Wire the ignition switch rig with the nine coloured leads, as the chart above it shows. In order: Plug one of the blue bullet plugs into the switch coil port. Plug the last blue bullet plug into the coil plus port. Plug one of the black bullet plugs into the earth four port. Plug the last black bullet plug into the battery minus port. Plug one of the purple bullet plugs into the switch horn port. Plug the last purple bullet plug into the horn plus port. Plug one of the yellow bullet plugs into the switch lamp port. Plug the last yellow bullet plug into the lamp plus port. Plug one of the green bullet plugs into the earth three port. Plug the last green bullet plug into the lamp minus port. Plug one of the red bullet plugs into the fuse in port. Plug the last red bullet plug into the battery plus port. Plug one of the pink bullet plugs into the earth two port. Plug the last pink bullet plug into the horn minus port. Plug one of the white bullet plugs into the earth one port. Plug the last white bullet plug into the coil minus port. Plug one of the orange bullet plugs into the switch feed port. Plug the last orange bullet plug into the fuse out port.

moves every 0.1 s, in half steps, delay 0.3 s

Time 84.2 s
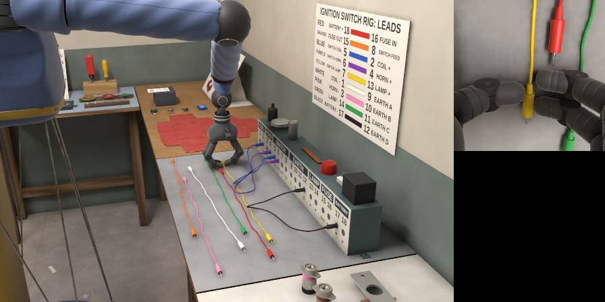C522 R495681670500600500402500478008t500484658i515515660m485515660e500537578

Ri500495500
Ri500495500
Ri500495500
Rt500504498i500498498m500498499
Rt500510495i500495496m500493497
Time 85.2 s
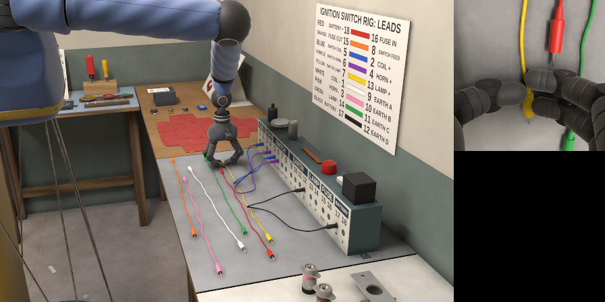C522 R495681670500600500402500478001t500486657i515505659m485513659e500537578

R542416459500548506500t500508496i500494497m500492496
R552436445503564508500e508482419
R552462442503572508500t500509495i500494497m500491496
R549482445505578510500i500493497
R545492446506578508500t500510494i500493496m500490495
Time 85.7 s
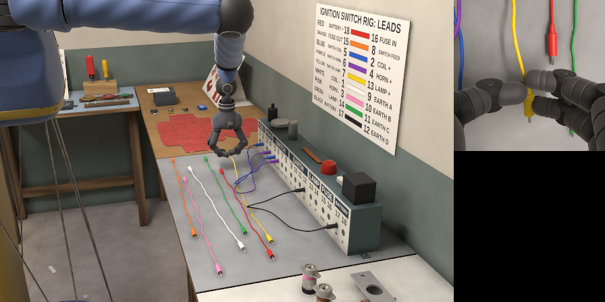C522 R501666665498600501400498497000t500486658i515505659m485513660e501530568

R542498444506576505500i500492496
R541498445507576504500t500511494i500492495m500489495e488526411
R541498448510578504500t500511493
R544502448509576502500t500512493i500492495
R548514449507566501500i500491495m500488494
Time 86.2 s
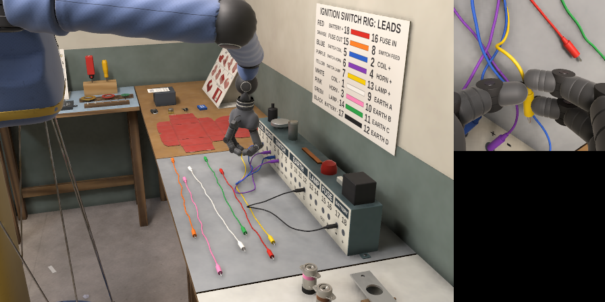C522 R514661650494599509422489561000t500487658i515504660m485513660e501534544

R551526460508550500500t500513492i500491494
R549530474504532498500i500490494m500487493
R540524488501516499500t500514491
R523512499
hold
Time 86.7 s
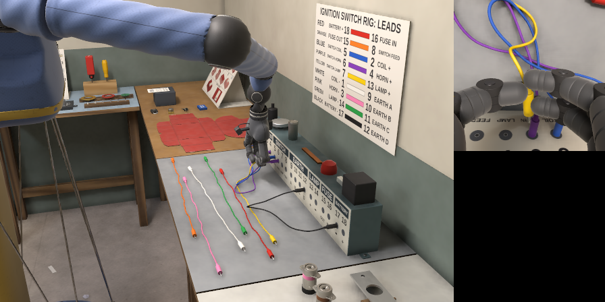C522 R527664636500598519472482594000t500487659i515503659m485513660e496542524

Rt500515490i500489493m500486492
R497496500
R499498501t500516490i500488493m500485492
Ri500489493m500486492
Rt500513492i500491495m500488494
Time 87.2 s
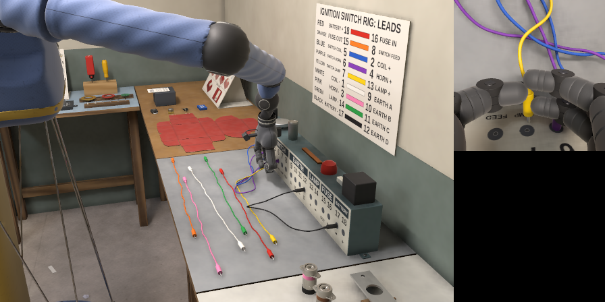C522 R533668635501598519479481596000t500487659i515503659m485512660e496545524

R500496503500504500500
R506496505500508503500e503496511
R512496505499508504500e504500517
R512496505e502502513
R510498504
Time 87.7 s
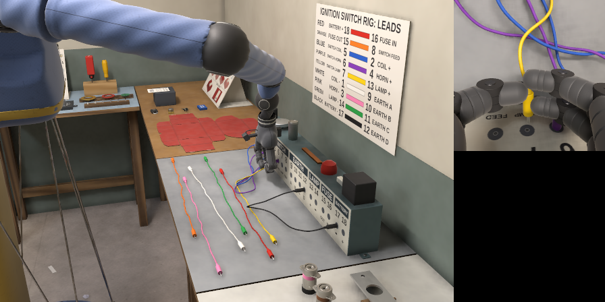C522 R533668635502598520480481596000t500487659i515503660m485512661e496545524

R512498505
R513496506
R514494505
R519494506t500515490i500489493m500486492
R519496506t500517489i500488492m500485491
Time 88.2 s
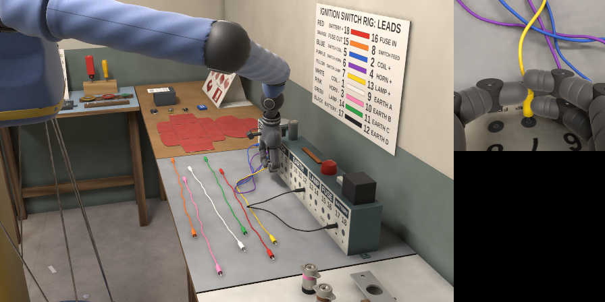C522 R537668636500598519484481597000t500487659i515503660m485512661e496544527

R517496505t500518488i500487492m500483491
R512496505
R506494502
R499496501
R494496500
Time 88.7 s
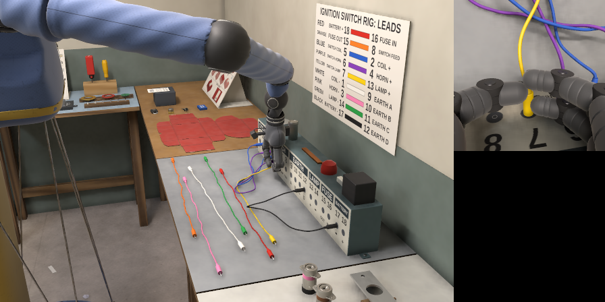C522 R539668636500598519484481597000t500487659i515503659m485512661e497544529

hold
hold
hold
hold
Rt500517488i500489492m500485491
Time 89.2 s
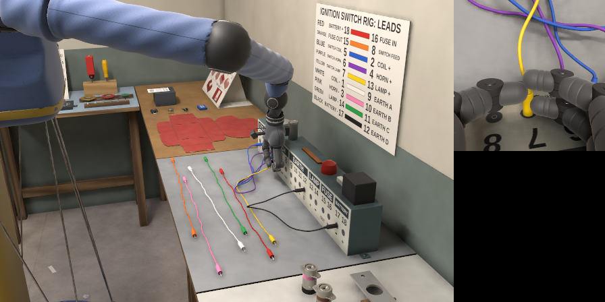C522 R539668636500598519484481597000t500487659i515503660m485512661e497544528

R496492499t500507494i500500497m500494495
R487474491500506500500t500496499i500512500m500504498
R475456477499516499500t500492501i500516501m500507499
R457456443496538499500t500491501i500516501m500507499e486482437
R448474408492558500500t500494500i500509501m500506500
R458490385492562503500t500498499m500502500
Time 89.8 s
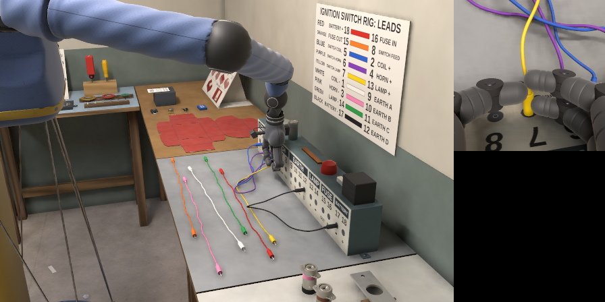C522 R539667636500598519485481597001t500486659i515506659m485514661e497544527

R476498377492560503500
R491502374493556505500e465498416
R495502373493554505500e464494420
R497500371493552507500e461496423
R497500371493552507500i500499500e457498422
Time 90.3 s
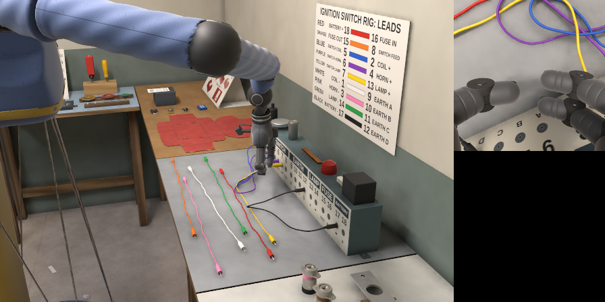C522 R529660611507599512531487594019t500479659i515520660m485520660e490542505

R497500374495552506500e456496426
R495500373495552506500e453496426
R497502374495552506500e452498431
R497508377495550506500e454498438
R496526390498544506500e459506450
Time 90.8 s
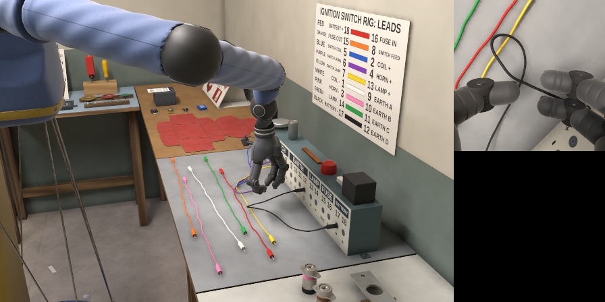C522 R529662577505600504572493569018t500479659i515520660m485520660e479540483

R493544408499534504500e464514460
R492548434497524503500
R495536461499514501500
R496520483500506500500
R497504495
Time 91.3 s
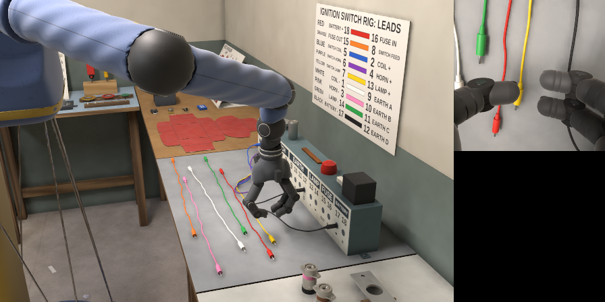C522 R528669544500600500595500531018t500479659i515519660m485520660e466541466

R496498502499500499500
hold
hold
R500510506496504510500
R500524508495508517500
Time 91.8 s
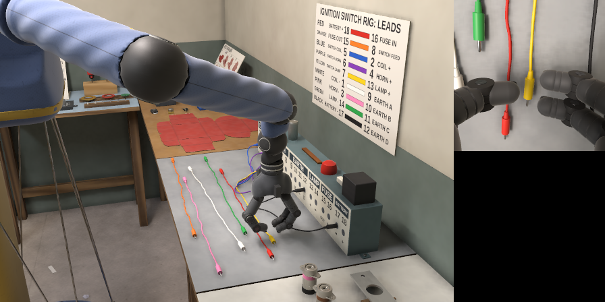C522 R528673540500600500596500527018t500479659i515519660m485520660e465542465

R500532508497506516500
R499528504498502509500t500504500i500496500m500496500
R497514500t500505500i500495500m500495500
R497502500t500505500i500495500m500495500
Rt500504500i500495500m500495500
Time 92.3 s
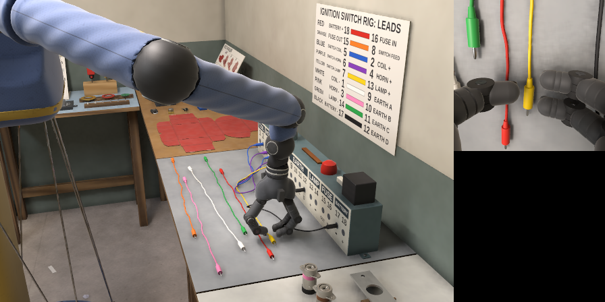C522 R528678541491600498597509523018t500479659i515519660m485520660e469545472

Rt500503500i500495500m500495500
Rt500503500i500495500m500495500
Rt500499500i500495500m500501500
Rt500502498i500498499m500498499
R496494504t500503498i500498499m500497499
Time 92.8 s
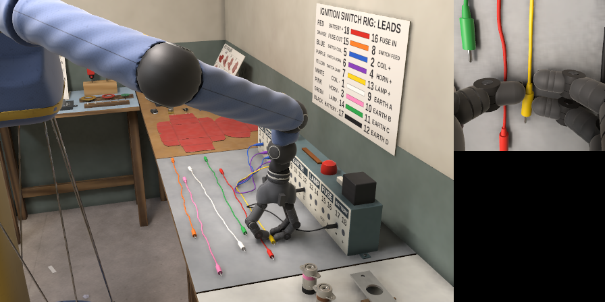C522 R528680541490599498597511523006t500485659i515512660m485513660e470547473

R493484520m500496499
R491468535
R495444530500496500500t500504499i500498499e509478505
R500424518499488499500t500504498m500496498e505464497
R510428519500466497500t500505498i500497499m500495498e510464504
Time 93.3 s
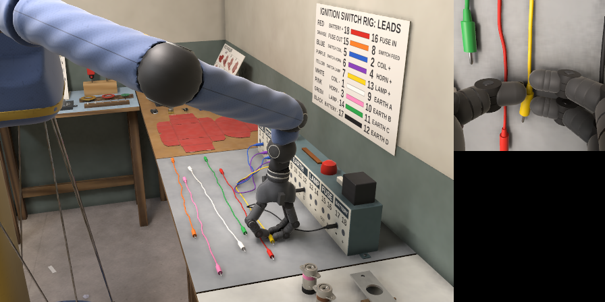C522 R527679543490599498597511523002t500485658i515509660m485512660e471547474

R519448530500442494500t500505497i500497498
R525466538501430493500t500506497i500496498m500494497
R524478540501428493500
R521484540504426493500t500507497i500496498m500493497
R518488537505426494500t500507496i500495498e511486512
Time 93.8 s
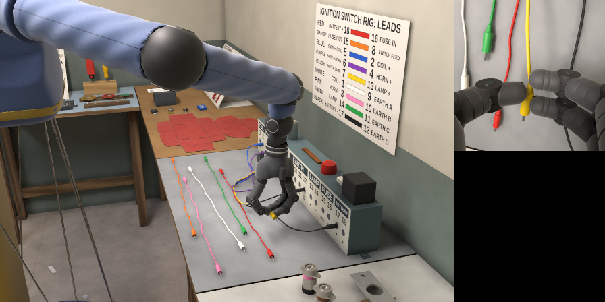C522 R529664550494600496588508546001t500486658i515509660m485512660e473539475

R516492536505428494500i500495497m500492496
R518494537507428493500t500508495i500494497
R519500539507428495500t500509495m500491496
R524502540508428497500
R529514542508438497500e516502525
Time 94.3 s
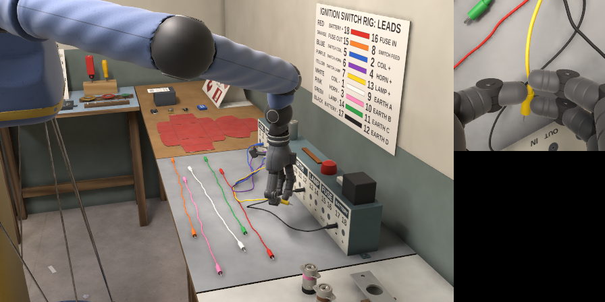C522 R536661560503600498540501592001t500486659i515508660m485512661e477535479

R534524541507452498500t500510494i500494496m500490495
R533524535504468498500
R531522525503484500500t500511493i500493496m500489494
R516510512
R504502504t500512493i500492496m500488494
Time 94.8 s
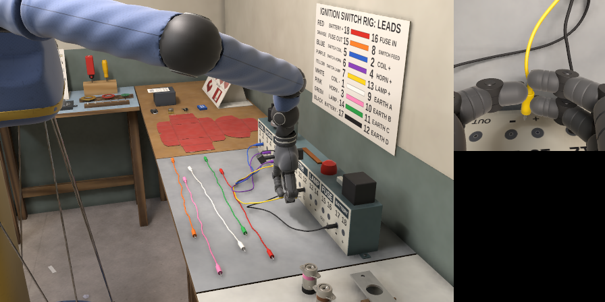C522 R543665570504600507483494598000t500487659i515507659m485512661e481535485

R497496500500500497500
Rt500513492i500492495m500487493
hold
Rt500514491i500491494m500486493
hold
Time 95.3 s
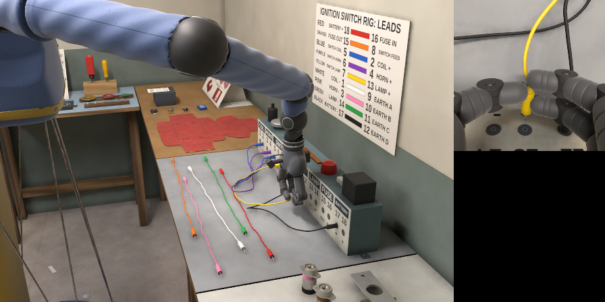C522 R547668573504600508475493597000t500487659i515506659m485512661e483537490

Rt500515490i500490494m500485492
R497496500502498494500
R499498499503492487500
R503498497503490484500t500516489i500490493m500484491
R509496502
R510496504t500517488i500489493m500483491
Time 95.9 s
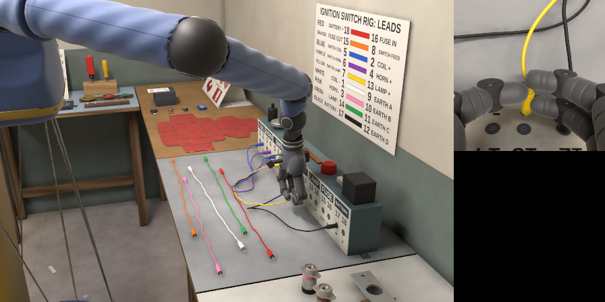C522 R548668574506599509475493597000t500487659i515505659m485512661e482537488

R509498505
R507498504
R510496504t500518488i500489493m500482490
R509494502
hold
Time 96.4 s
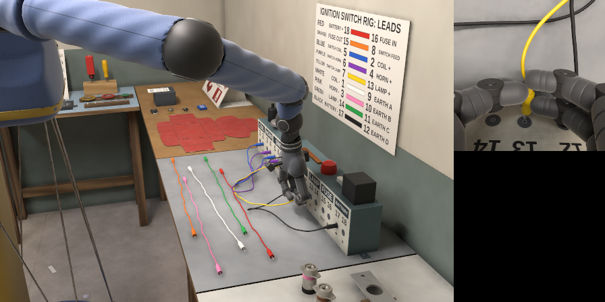C522 R550668574512599510470494595000t500487659i515505659m485512661e481538486

Rt500519487i500489493m500482490
R500496503
hold
hold
hold
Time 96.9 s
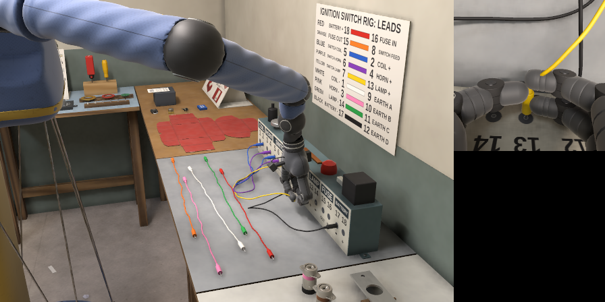C522 R552668574512599510470493595000t500487660i515505659m485511662e481538487

R507496504
R516494506
R522494509
R522494509
R520494507
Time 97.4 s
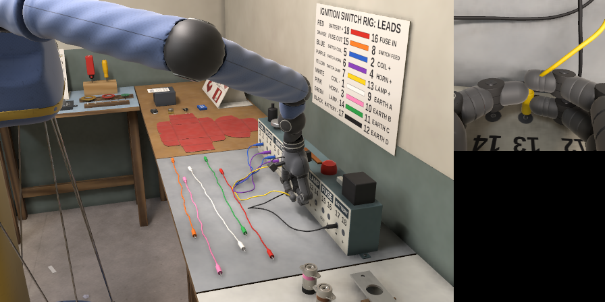C522 R552668574512599510470493595000t500488660i515504659m485511662e482538488

R512496505
R503496503
R497496500e498494496
R494496500
hold
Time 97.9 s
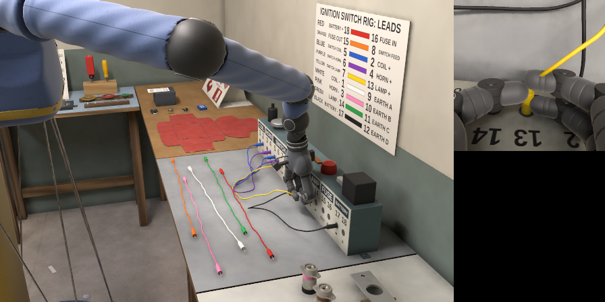C522 R554668575512599510470494595000t500488660i515504659m485511662e483538489

hold
Rt500517488i500491494m500484491
R499496501t500506494i500501498m500494495
Rt500494498i500513501m500506498
Rt500489499i500517501m500510498
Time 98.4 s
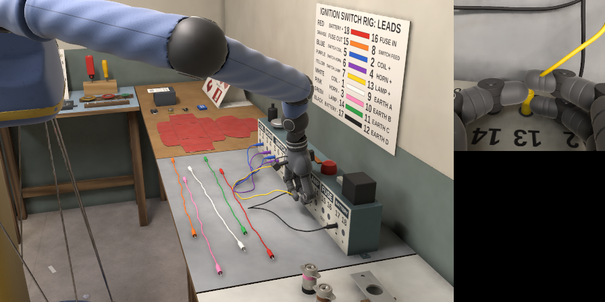C522 R554668575512599510470494595000t500488660i515504659m485511662e483537489

Rt500488500i500517501m500511499
Rt500493501i500515502
Rt500498500i500514502m500503500
Ri500513503
Ri500512503m500499500
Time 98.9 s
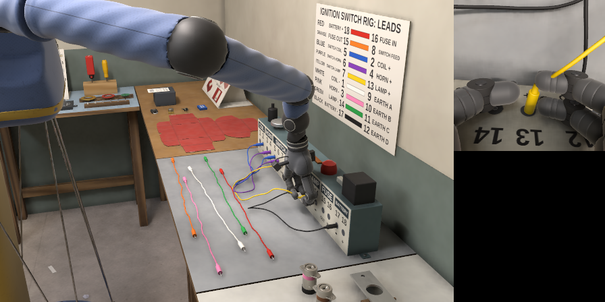C522 R554668574512599510470494595018t500477659i515516658m485521660e482537489

Ri500512504
hold
R493494507t500492500i500522503m500508500
R493490507t500489500i500526503m500511501
R495486509i500528503
R494484510i500526502m500505500
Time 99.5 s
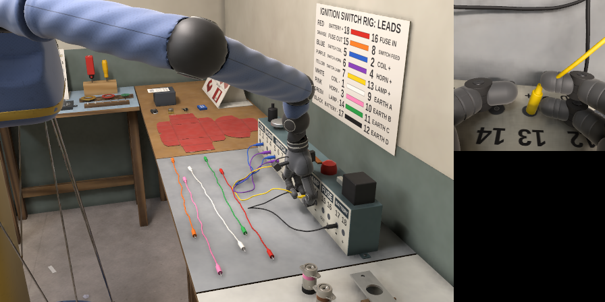C522 R554668574512599510470494595022t500477659i515520658m485522660e482537488

R494484513i500525502
R492482515i500524502
R493482517
R493482517i500522502
R493482517i500522502
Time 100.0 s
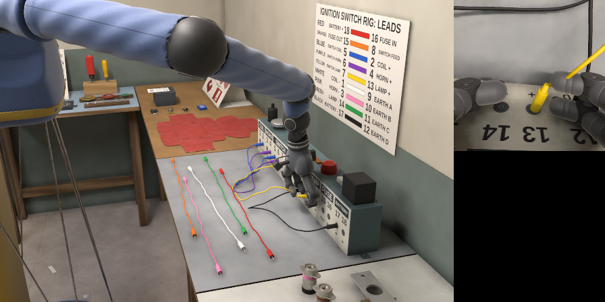C522 R555667573512599510470494595043t500466658i515531659m485532660e482536488

hold
Ri500522502
hold
hold
hold
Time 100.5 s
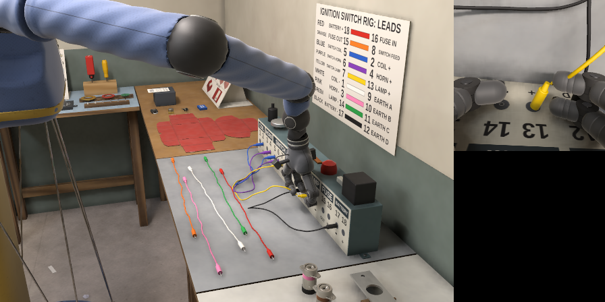C522 R555666573512599509470495595044t500465659i515532660m485532660e482536488

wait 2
Ri500520501
Rt500504500i500511501m500498500
R492490515t500513500i500493500m500489500
R492496515t500513500i500489500m500488500
R492498512t500511500i500488500m500488500
R493498507t500506500i500495500m500495500
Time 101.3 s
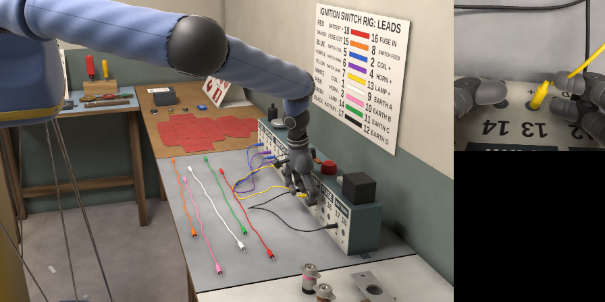C522 R555666573512599509471495595042t500467659i515532661m485531660e482536488

R496498504t500501500i500500499m500499500
R496500504t500498498i500497498m500497499
R496500504t500498500i500501500m500498500
Rt500501499i500498499m500498499
Rt500507497i500495498m500495498
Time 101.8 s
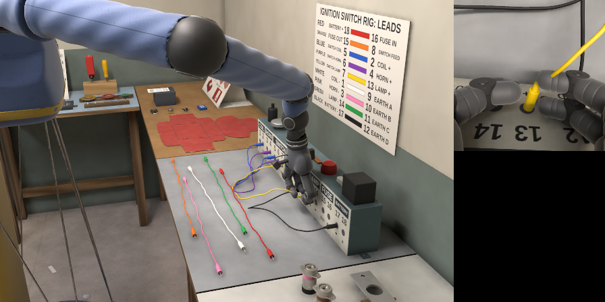C522 R554667574512599510470494595015t500480659i515517660m485520660e482537488

Rt500501500i500500501m500499500
Rt500501501i500503501m500500501
Ri500505501
Ri500506501
R499500501506500500500
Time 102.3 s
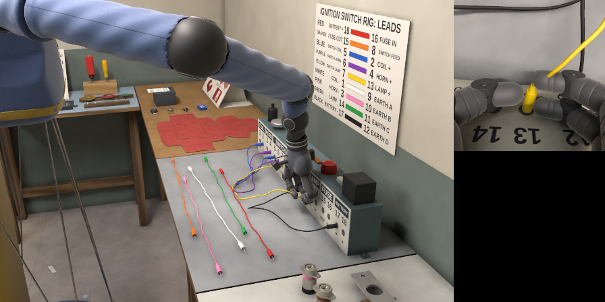C522 R554668575512599510470494595009t500482657i515513659m485516659e482537489

R500502503513500501500i500506501
R499504501516500503500i500505502
R501504501519500503500i500505502
R501504501517500502500
R501504501514502502500i500505503
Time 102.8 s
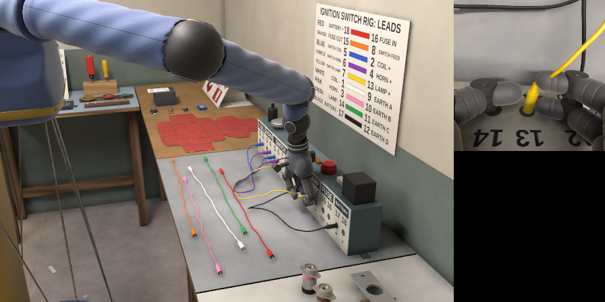C522 R554668575511598516470488595012t500481658i515516659m485517660e481538486

R502502504510502501500
Ri500505503
hold
Ri500505503m500499500
Rt500497500i500508503m500502500
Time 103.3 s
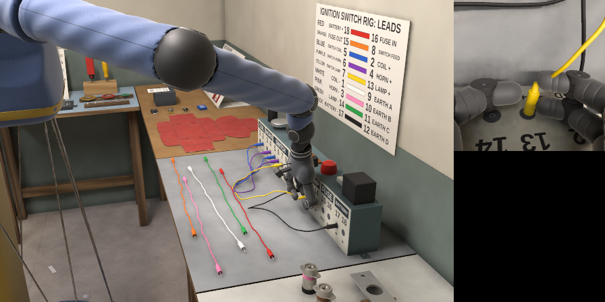C522 R555670575510596527471476593013t500481658i515517659m485518660e477541481

R500498503501500501500t500489501i500518503m500512500
R499496504t500485501i500524502m500518500
R498496506503500500500i500526501
R496494507503500500500t500493500i500518500m500507500
Ri500499499m500501500
R496494502501500501500i500492499m500498500
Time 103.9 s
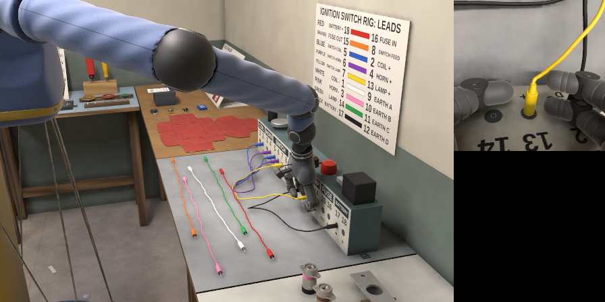C522 R555670575509595529471475592038t500470659i515532661m485530660e477542481

R495496503i500491500
R496496502501500501500
R497496503
Ri500499500
hold
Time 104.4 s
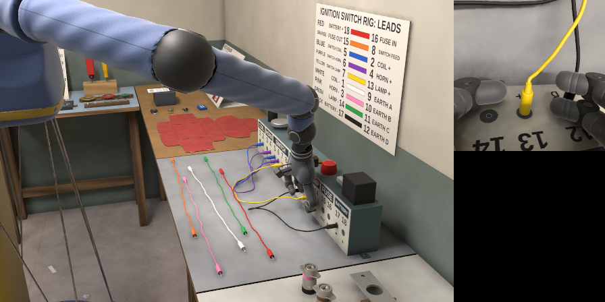C522 R555669576508595530471473592045t500466659i515534660m485533660e477542480

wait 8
R497496500500502500500t500507500i500495500m500495500
hold
R496496499499504501500i500495500m500495500
R494496500496504502500t500503500i500495500m500495500
R496496502496504502500t500502500i500495500m500495500
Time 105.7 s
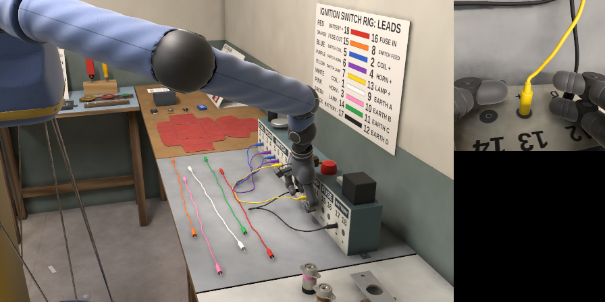C522 R555669576508595531472473592037t500470659i515530660m485529660e476542480

R496496502496504502500i500495500m500495500
R496498499497504503500t500503500i500495500m500495500
R496498499497504503500i500495500m500495500
Rt500504500i500495500m500495500
R497496500497502500500t500504499i500495500m500495500
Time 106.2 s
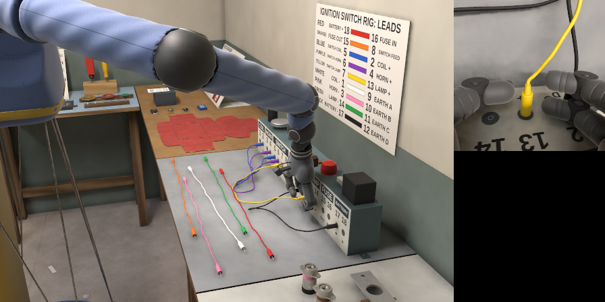C522 R554669576508596528475475594027t500474659i515524660m485523660e477542481

Rt500504499i500495500m500495500
Rt500504500i500495500m500495500
Rt500504500i500494500m500495500
Rt500504500i500494500m500495500
Rt500504500i500494500m500499500
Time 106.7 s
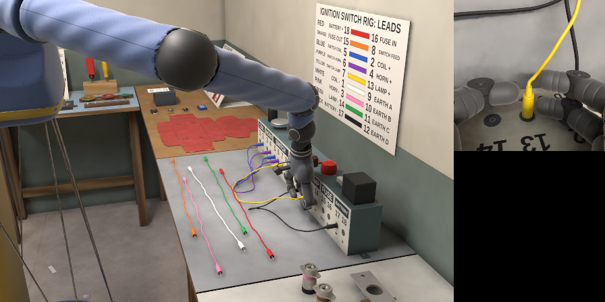C522 R554669575507596526478476594015t500479659i515517661m485516660e478542482

Rt500499500i500494499
Ri500493499
Rt500499499i500493498m500500499
Ri500493499
Rt500505498i500496497m500497498
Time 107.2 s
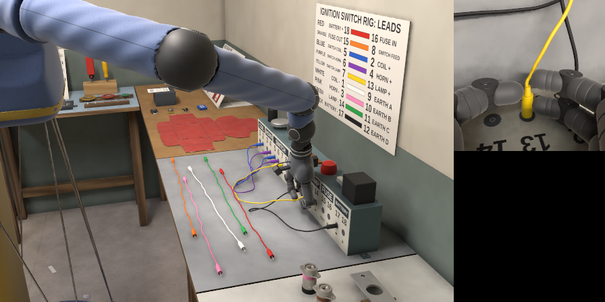C522 R554669575507596526478476594008t500482659i515511661m485514661e478542482

Rt500510496i500493495m500492497
Rm500492497
hold
Rt500509495i500492495m500491496
Rt500511494i500491495m500489495
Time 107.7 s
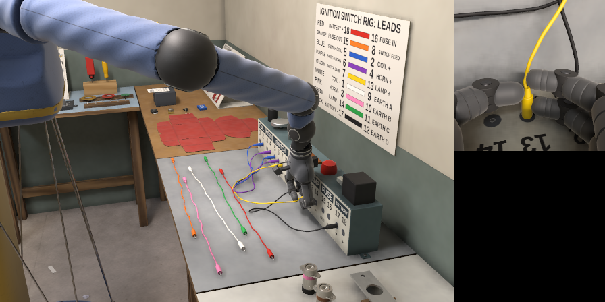C522 R554669575507596526478476594003t500484658i515506660m485513660e478542482

Rt500512493i500490494m500488494
Rt500512493
R500496500t500512493i500491494m500487494
R503496503
R506496502t500513493i500490494
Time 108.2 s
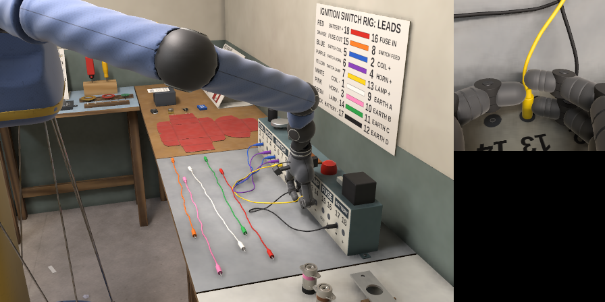C522 R554669575507596526478476594001t500485658i515504659m485513660e478542482

R509496502t500515492i500489493m500485493
R510496504t500516490i500488492m500484491
Rm500483491e509498514
R504496504
R499494501i500488492
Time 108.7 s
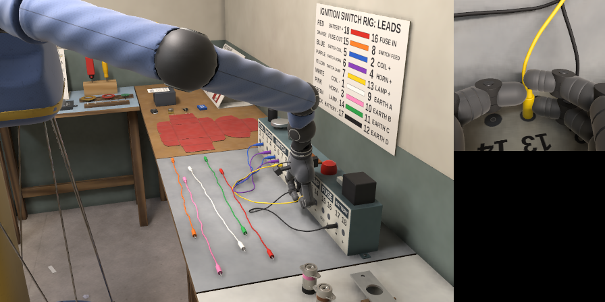C522 R554669575507596526477476594000t500486657i515504659m485513660e478542482

R497494500
hold
hold
Rt500514492i500491494m500485492
R499492501t500506497i500501498m500493496
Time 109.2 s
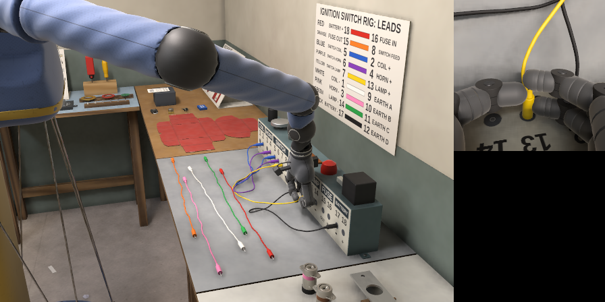C522 R554669575507596526477476594000t500486657i515503659m485513660e478541482

R489474503499496501500t500496501i500513501m500503499
R475454510499488501500t500493502m500506500
R444450530494466500500t500492501i500515500m500508500
R415464553489444501500i500509501m500506501e523468528
R410482578489440501500t500498499i500505500m500502500
R418490596490446502500
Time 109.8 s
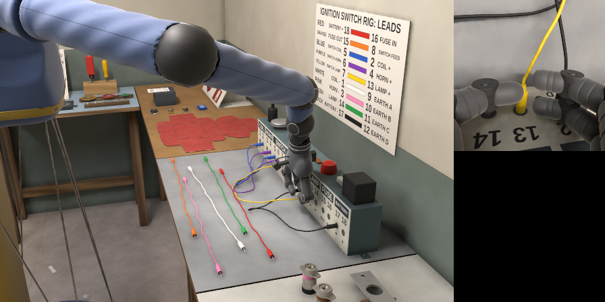C522 R551664576505596526472476593011t500482659i515513660m485516660e478539481

R425496605490452502500t500501500
R431498607492458500500e546496589
R433500609493462499500e542500591
R434498607494462498500e540500594
R433498609494462498500e537504600
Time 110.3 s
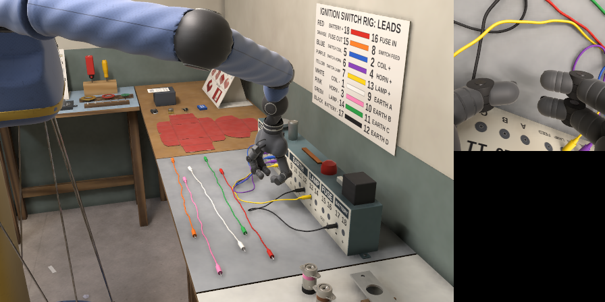C522 R529661599495598517431484570019t500479658i515520660m485520660e486534494

R433498609494462498500e536502610
R434500607494462498500e530502607
R434500610496462496500e526502612
R433500609496462496500e521506615
R433500606496462496500e517500619
